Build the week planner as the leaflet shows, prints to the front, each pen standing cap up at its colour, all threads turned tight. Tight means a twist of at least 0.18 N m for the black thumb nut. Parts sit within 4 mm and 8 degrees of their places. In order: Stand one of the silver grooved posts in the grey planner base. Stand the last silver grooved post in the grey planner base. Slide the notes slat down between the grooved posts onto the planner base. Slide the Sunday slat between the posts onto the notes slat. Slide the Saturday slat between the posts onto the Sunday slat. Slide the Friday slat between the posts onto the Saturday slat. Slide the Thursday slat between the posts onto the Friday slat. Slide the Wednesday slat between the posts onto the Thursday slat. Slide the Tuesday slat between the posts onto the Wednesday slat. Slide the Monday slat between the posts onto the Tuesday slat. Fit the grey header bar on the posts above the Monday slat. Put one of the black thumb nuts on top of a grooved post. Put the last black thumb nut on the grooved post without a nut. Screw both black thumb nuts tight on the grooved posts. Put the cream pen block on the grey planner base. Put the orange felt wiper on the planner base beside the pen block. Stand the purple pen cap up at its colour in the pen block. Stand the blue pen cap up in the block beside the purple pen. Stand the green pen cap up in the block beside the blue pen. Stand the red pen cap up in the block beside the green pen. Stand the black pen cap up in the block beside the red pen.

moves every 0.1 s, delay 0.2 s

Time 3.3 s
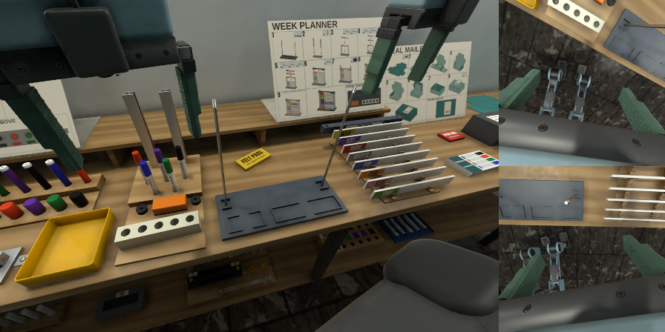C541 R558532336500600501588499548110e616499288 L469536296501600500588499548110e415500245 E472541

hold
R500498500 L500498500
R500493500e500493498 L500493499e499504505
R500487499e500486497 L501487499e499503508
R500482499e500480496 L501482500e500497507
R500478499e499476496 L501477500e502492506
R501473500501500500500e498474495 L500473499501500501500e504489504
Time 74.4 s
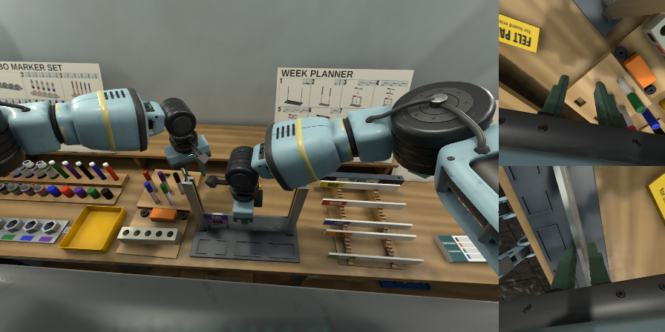C548 R497636322501600500506500600018e562545306 L457627350501600500412500452037e398550305 E504548

R507475490
R514482479
R523493469
R533499461
R541501458e535486492
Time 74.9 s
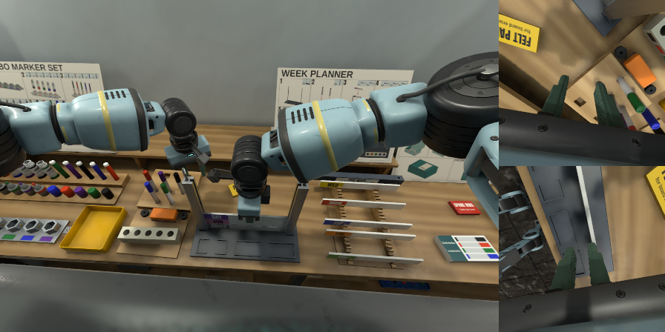C548 R504626314501600501506499600018e570536305 L457627350501600500412500452037e399550305 E504548

R548502462e540487489
R554502469e546491485
R559503481499501500500e554495480
R561503494e565510472
R561503507e570522464
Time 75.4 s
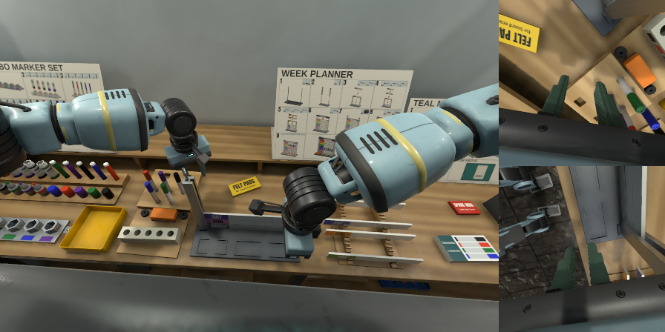C548 R530627296500600501507499600018e594530297 L457627350501600500412501452037e399550305 E504548

R561503516e563523458
R559503524e550516459
R556502530501500499500e537510464
R554502534e528512469
R552502534
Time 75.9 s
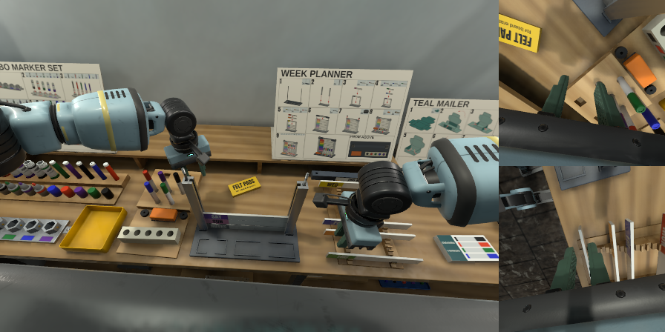C548 R562628305500600500507500600018e625540277 L457627350501600500412501452037e398550305 E504548

R548503532500501500500
R541506527
R529513519
R517520511
R507521505
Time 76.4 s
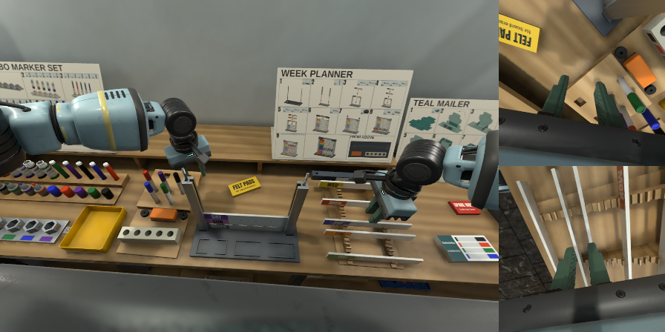C548 R586631320499600500508500600018e631544268 L457627350501600500412500452037e398550305 E504548

R502516502
R500508500
R500503500
hold
R500500500
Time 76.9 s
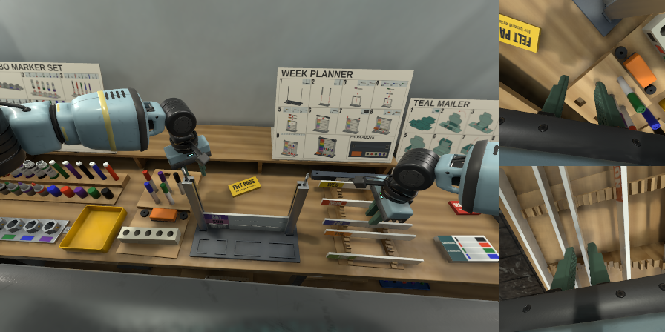C548 R588638322500600500508500600018e631547270 L457627350501600500412500452037e399550305 E504548

R500501500
R500510500500500499500
R501519500
R500521500e495506507
R500517500
R500509500
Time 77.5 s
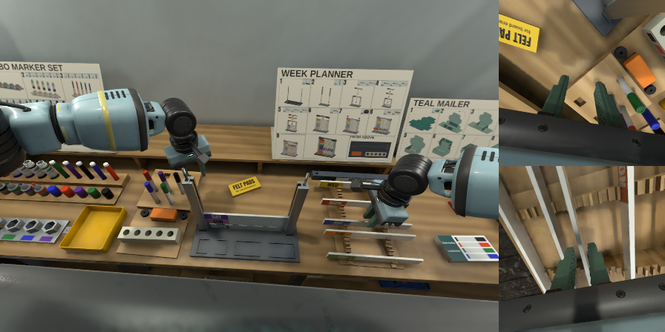C548 R588645322501600500508500600018e629550272 L457627350501600500412500452037e399550305 E504548

hold
hold
R500499500500500500482
hold
R500500500
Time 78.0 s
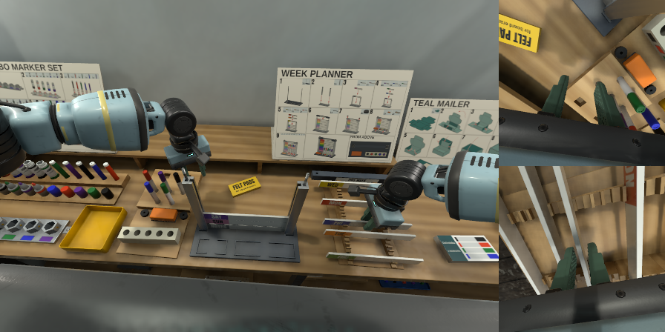C548 R588647322501600500508500600008e629550272 L457627350501600500412500452037e399550305 E504548

hold
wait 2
R500491500
R500480500
R497467502
R494457504
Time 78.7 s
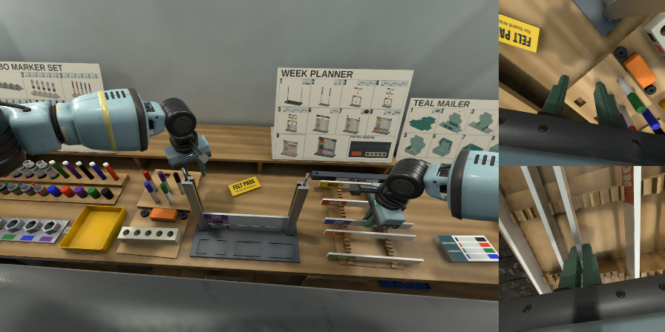C548 R588643322501600500508500600005e630549271 L457627350501600500412500452037e399550305 E504548

R486450509e498478502
R476449514e491476511
R466454519e482478521
R459460523e474481527
R453467525500499500500e468484531
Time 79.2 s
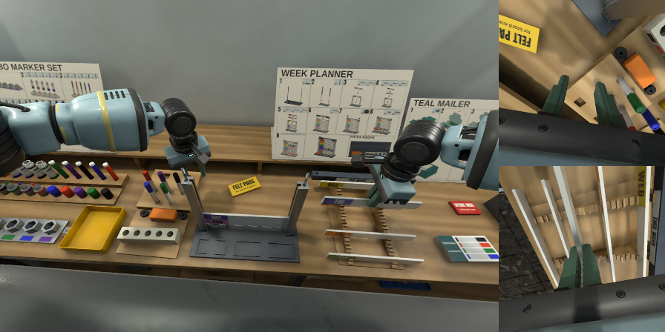C548 R578618327500600500508500600005e626537274 L457626350501600500412500452037e398550305 E504548

R449472523e464486531
R447474517e463487529
R445471511e463485524
R445473501e464485520
R444472494e465484516
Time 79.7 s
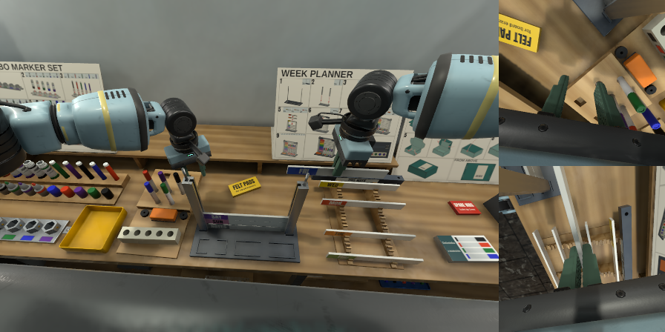C548 R550601338501600500507500600005e607529290 L457627350501600500412500452037e399550305 E504548

R445473488e466484513
R446474483e466484511
R447474481e465482508
R448475480500499500500e463484507
R450475481e463484504
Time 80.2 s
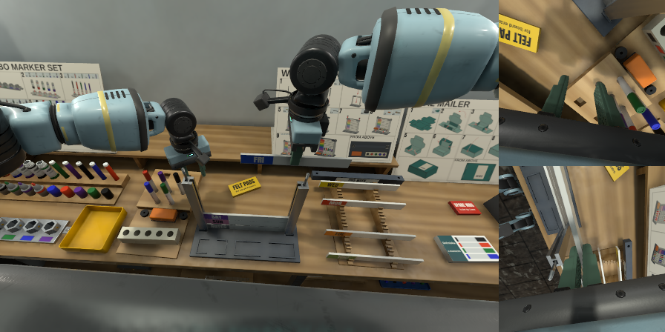C548 R521586331501600501507499600005e588520297 L457627350500600500412500452037e398550305 E504548

R454480482e464488503
R465489487e472493502
R476501491e480500503
R486511495e489505504
R494516498500500501500e495508504
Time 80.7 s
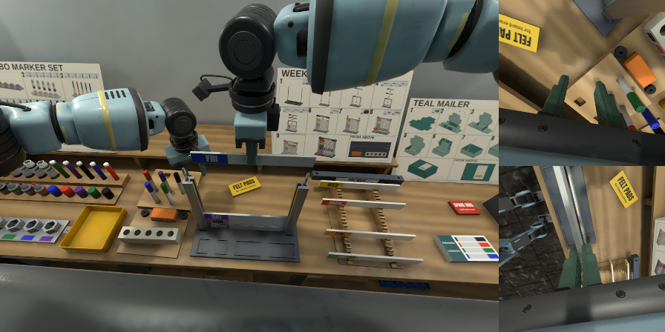C548 R499579323501600501506499600005e571515299 L457627350501600500412500452037e399550305 E504548

R499516499e499507503
R500512500
R500511500
R500511500
R500511500
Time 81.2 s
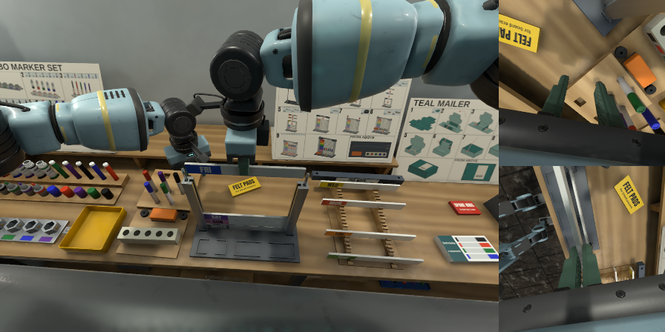C548 R497586322500600501506499600005e569518300 L457627350501600500412500452037e398550305 E504548

R500510500
hold
R501502500
hold
hold
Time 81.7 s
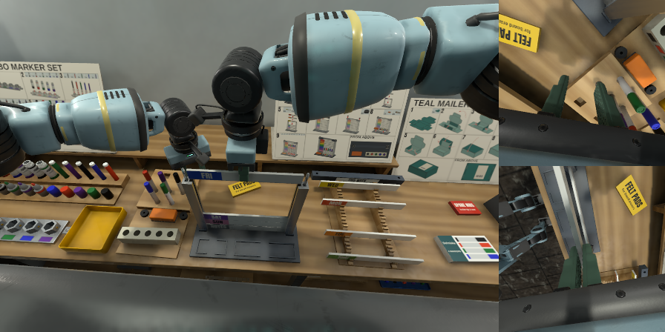C548 R497590322500600501506499600005e569521301 L457627350501600500412500452037e398550305 E504548

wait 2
R499500501499500500500
R499502501
R499504500
R500505499
R500505499
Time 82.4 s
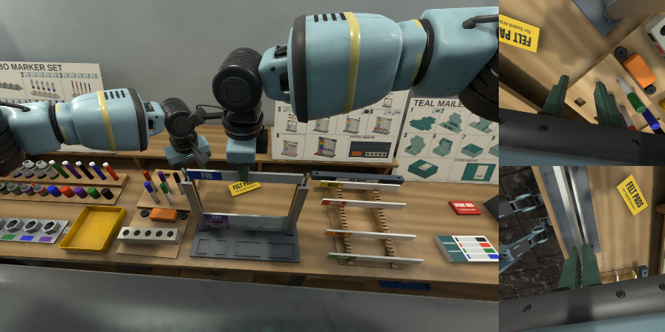C548 R497591322500600500506500600005e569521301 L457627350501600500412500452037e398550305 E504548

R500505500
R500505500
R500504500
hold
hold
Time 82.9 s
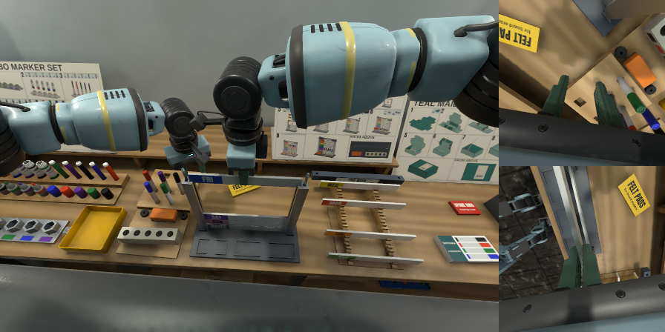C548 R497594322501600500506500600005e569523302 L457627350501600500412500452037e398550305 E504548

hold
R500505500
R500514501
R500525500
R500534500
R500539500
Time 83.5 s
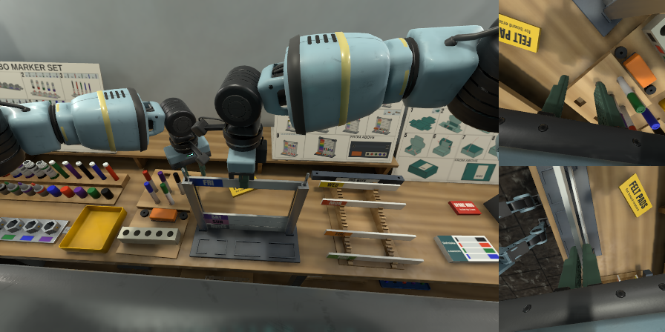C548 R497600322501600500506500600005e568526303 L457627350501600500412500452037e398550305 E504548

R500540500
R500539500501500499500
R500537500
R500531500
R500522500
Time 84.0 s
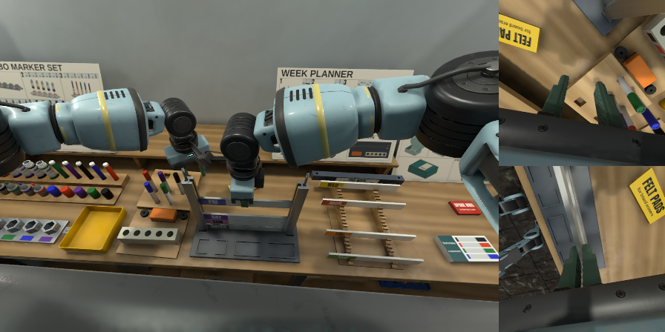C548 R497621323502600500506500600005e565539305 L457627350501600500412500452037e398550305 E504548

R500514500
R500511500
R500508500
hold
hold
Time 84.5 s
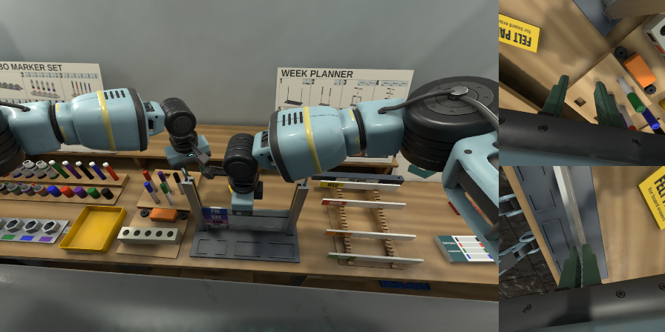C548 R497630323501600501506499600005e564544306 L457627350501600500412500452037e398550305 E504548

R500500500500500500513
hold
hold
hold
R500499500
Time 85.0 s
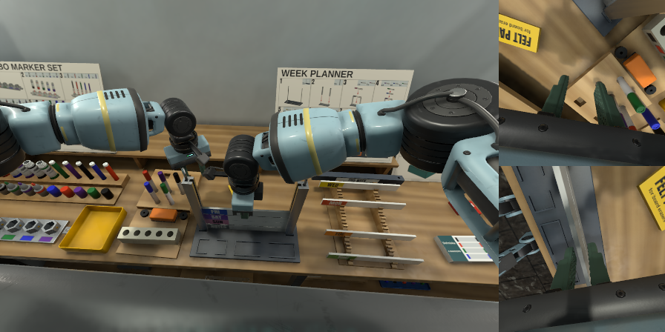C548 R497630323501600501506499600018e565545306 L457627350501600500412500452037e398550305 E504548

R500490500
R501480499
R503470497e507479498
R506465493e511476497
R513469487e518478495
R522479479e525482494
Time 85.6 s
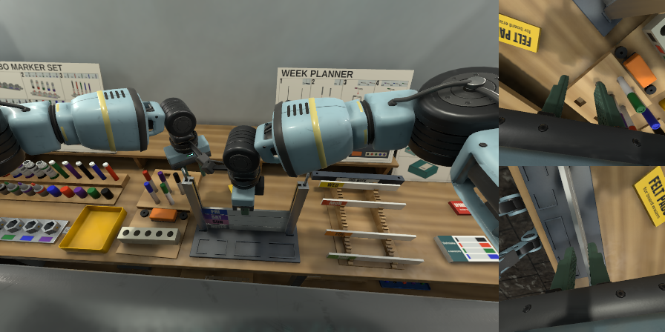C548 R498620322501600501506499600018e568537305 L457627350501600500412500452037e398550305 E504548

R531492470e533487492
R540503463e538493491
R546508463e543496488
R550511465499501500500e546499485
R553511471e549501480
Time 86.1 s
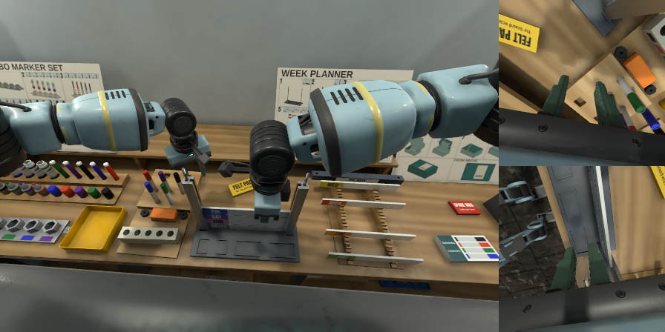C548 R514614307501600501506499600018e587530300 L457627350501600500412501452037e399550305 E504548

R556511477e552503474
R559511484e554504468
R560511490e555506461
R560511497e556517454
R561510504500500500500e554526446
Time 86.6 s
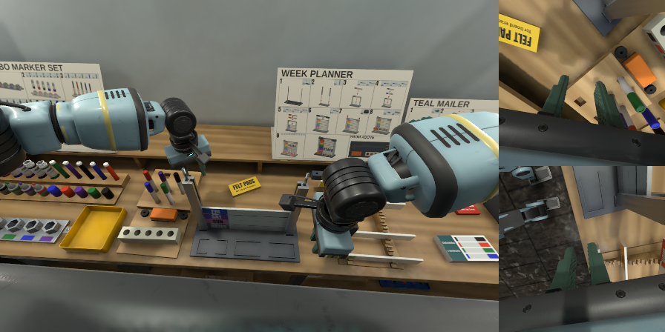C548 R544620294500600500507500600018e616533284 L457627350501600500412500452037e399551305 E504548

R562512507e546526444
R559512510500501499500e533518450
R550518510e522518461
R540527508e513519474
R526534505e505515490
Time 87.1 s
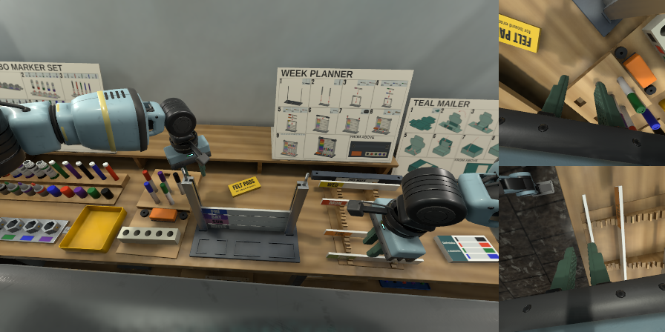C548 R576626297500600500508500600018e637544257 L457626351501600500412501452037e398550305 E504548

R514535504
R505528502
R501517501e499512501
R500508500
hold
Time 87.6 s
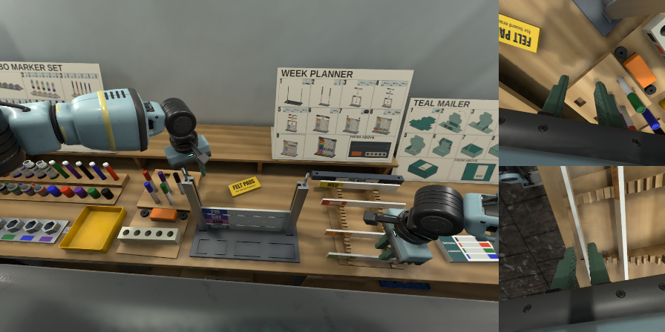C548 R586642298500600500508500600018e638552255 L457627350501600500412500452037e398550305 E504548

hold
hold
R499511500
R499521500500500501500
R499522500
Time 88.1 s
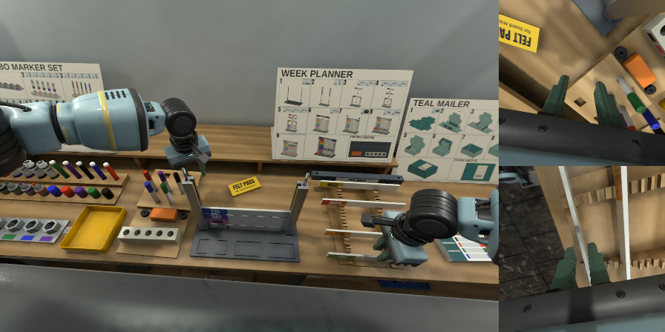C548 R586645299501600500508500600018e638553256 L457627351501600500412500452037e399550305 E504548

R500516500
R500509500
hold
hold
R500500500500500500482
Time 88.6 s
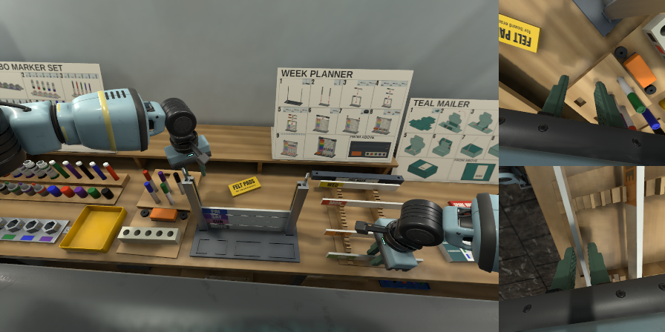C548 R586653299500600500508500600018e637556259 L457627351501600500412500452037e399550305 E504548

hold
hold
hold
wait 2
R500491500
R499481500
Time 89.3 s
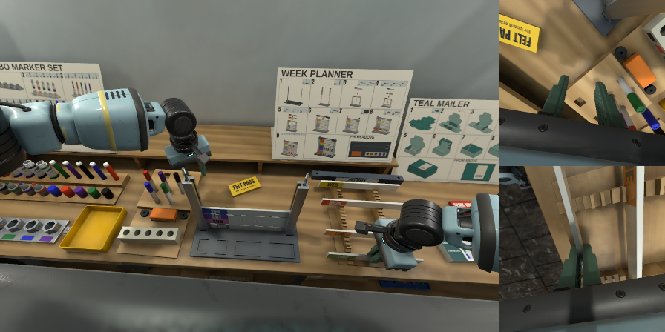C548 R586653299500600500508500600005e637556258 L457627351501600500412500452037e399550305 E504548

R493471499
R485466496
R471465495e496487511
R458467492
R451467492
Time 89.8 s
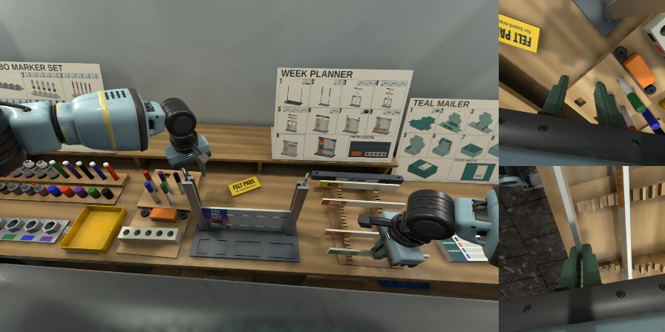C548 R581639298500600500508500600005e637551258 L457627351501600500412500452037e398550305 E504548

R448466492
R447465494e471485541
R447465498e466482543
R447464502500499501500e461480541
R449465506e459480537
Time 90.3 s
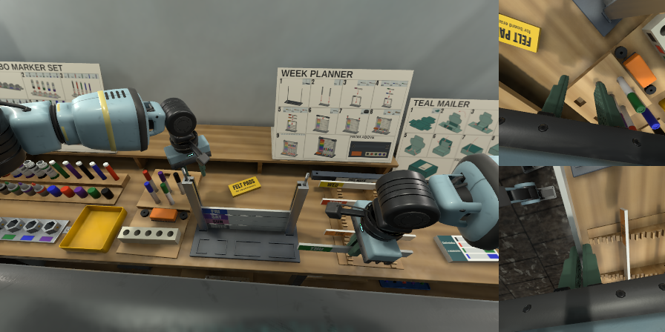C548 R554621294500600501508499600005e623544279 L457627351500600500412500452037e399550305 E504548

R450463511e456478532
R451464515
R452463520
R454464523
R456465527500499500500
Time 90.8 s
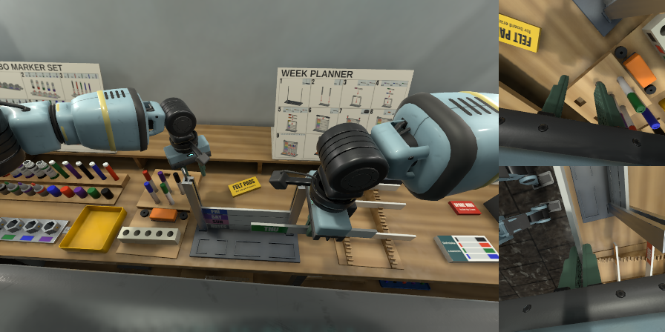C548 R527601299500600501507499600005e600533295 L457627350501600500412500452037e399550305 E504548

R458466531e458483511
R462467532e461484508
R467472531e464488506
R474484525e471495505
R482495518e480500503
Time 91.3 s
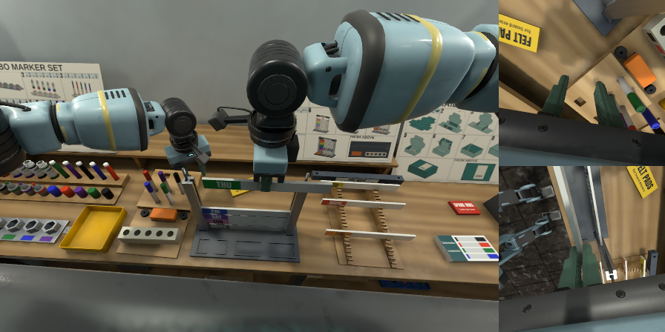C548 R504582315500600500506500600005e577525301 L457627350501600500412500452037e399551305 E504548

R491508511e489505503
R496516505
R499517502
R500513501
R500511500
